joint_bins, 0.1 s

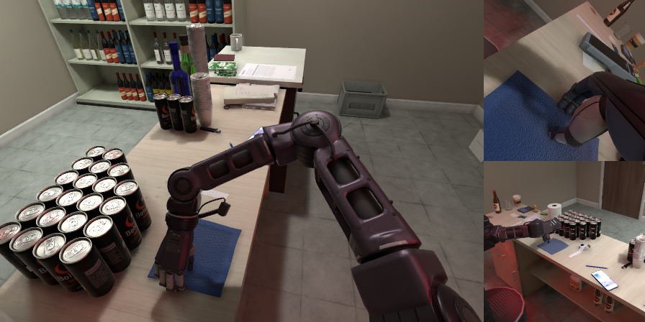R joints -53 116 39 100 142 -58 -79, 432 -246 14, 0 0 -100, 3 100 0, 26, tips 12 20 104, 18 58 105, 3 58 105, -10 59 102, -23 61 92. Torso joints 464. Camera 247 -12 536, 19 -76 -62, -97 -22 -2

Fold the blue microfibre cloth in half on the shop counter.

128 128 128 128 128 128 128 53 128 128 128 128 128 128 128 128 128 128 128 128 128 128 128 128
